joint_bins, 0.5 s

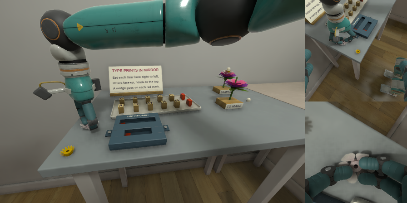R joints 91 16 -70 67 -104 87 -134, 498 70 5, -1 1 -100, 92 39 -1, 7, tips 0 -13 129, 12 12 131, -12 10 130. L joints 21 69 24 131 -71 81 -115, 362 234 241, 28 -69 -67, -95 -32 -7, 126, tips 0 75 145, 12 -74 147, -12 -74 147. Torso joints 454. Base. Head -17 26. Camera 194 -27 210, 86 -26 -44, -29 -96 0

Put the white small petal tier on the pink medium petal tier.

134 135 139 140 131 142 140 0 128 128 128 128 128 128 128 128 128 128 128 128 128 128 128 128 255 128 128 128 128 128 128 128 128 128 128 128 128 128 128 128
